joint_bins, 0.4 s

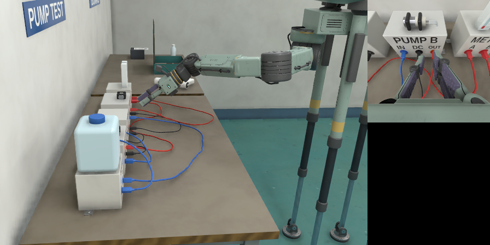R joints -65 94 98 115 142 58 -76, 862 92 76, 80 10 -60, 13 -99 0, 20. Torso joints 568. Base. Camera 668 1424 512, 2 -93 -36, -100 -3 2

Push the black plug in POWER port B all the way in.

91 133 131 129 124 97 146 43 127 128 128 128
